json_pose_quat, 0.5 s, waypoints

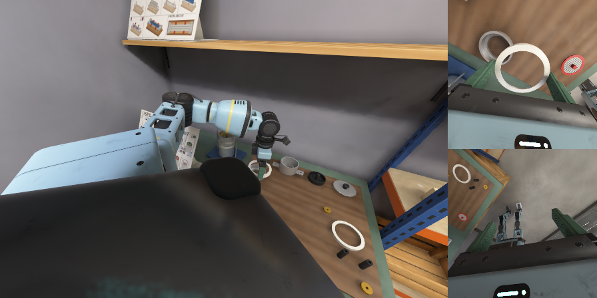R 431 -259 483, 0 -1 -100, 0 -100 1, 110. L 426 425 139, 0 -1 -100, -57 -82 1, 99. Base. Head 64 38. Camera 84 78 599, 34 71 -62, 90 -44 0
{"right": {"position": [0.431, -0.259, 0.483], "rotation": [0.003, 1.000, 0.001, 0.001], "gripper": 0.110}, "left": {"position": [0.426, 0.425, 0.139], "rotation": [0.006, 0.954, -0.298, 0.002], "gripper": 0.099}, "base": [0.000, 0.000, 0.000], "head": [1.118, 0.664]}

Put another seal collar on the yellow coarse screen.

{"left": {"position": [0.358, 0.598, 0.193], "rotation": [0.002, 0.954, -0.299, 0.002], "gripper": 0.091}, "head": [1.116, 0.664]}
